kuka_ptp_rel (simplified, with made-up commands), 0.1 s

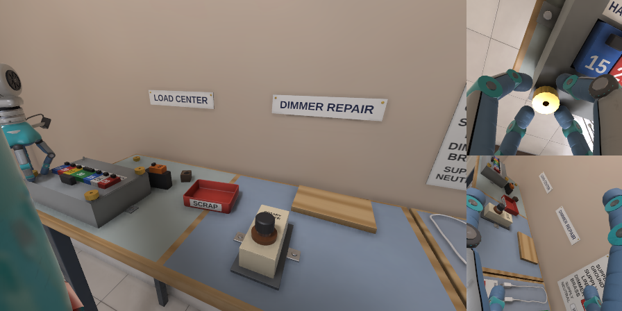R joints 19 54 -3 106 136 -70 25, 402 -236 1166, 3 100 -7, 100 -3 5, 126, tips 0 -73 123, 72 0 123, 0 72 123, -72 0 123. L joints 19 121 -97 91 -23 32 -66, 64 732 926, 0 0 -100, 100 5 0, 35, tips 0 24 123, 24 0 123, 0 -24 123, -24 0 123. Torso joints 521. Base. Head 48 22. Camera 138 69 1152, 62 69 -37, 74 -67 0

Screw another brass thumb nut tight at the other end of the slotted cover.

L: PTP_REL {A1 -2.27, A2 -0.06, A3 1.75, A4 -0.08, A5 1.33, A6 -0.12, A7 11.78}
